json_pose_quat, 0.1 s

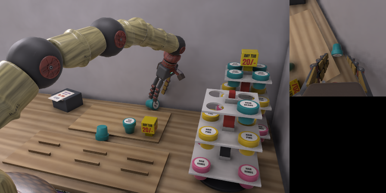R 893 -35 99, 13 35 -93, 96 -27 4, 68. Base. Camera -122 -487 618, 80 42 -43, 45 -89 -4
{"arm": {"position": [0.893, -0.035, 0.099], "rotation": [0.101, -0.780, -0.595, -0.164], "gripper": 0.068}, "base": [0.000, 0.000, 0.000]}

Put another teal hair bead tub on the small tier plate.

{"arm": {"position": [0.893, -0.032, 0.092], "rotation": [0.102, -0.779, -0.597, -0.163]}}
